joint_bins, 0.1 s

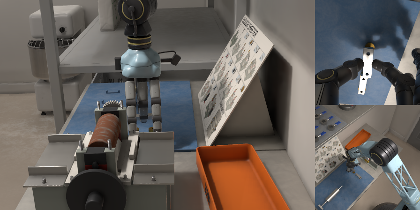R joints -7 43 -7 106 11 33 72, 708 19 72, -1 1 -100, 19 -98 -1, 14, tips 0 -19 176, 30 97 176, 0 18 178, -30 95 176. Torso joints 540. Camera 892 -1083 503, -12 93 -35, 99 12 -4

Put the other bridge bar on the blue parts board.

129 131 129 127 132 125 131 0 128 128 128 128 128 128 128 128 128 128 128 128 128
